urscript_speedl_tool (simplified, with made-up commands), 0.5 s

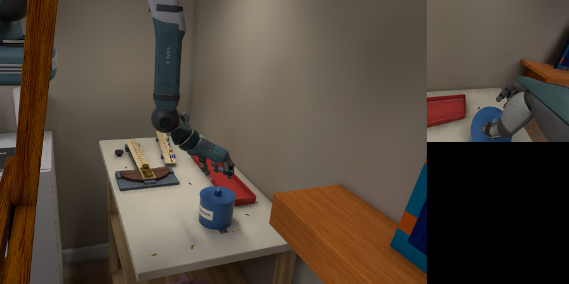R 53 464 965, 22 91 36, 94 -9 -34, 35, tips 15 12 124, 15 81 125, 6 43 74. Camera 618, 3 36 93, 100 -8 0

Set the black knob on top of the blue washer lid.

speedl(in_tool([0.167, -0.132, 0.059, 0.08, -0.03, -0.60]), a=5)
rq_move(162)
set_thumb([0.000, 0.000, 0.000])
set_index([0.000, 0.000, 0.000])
set_middle([0.000, 0.000, 0.000])
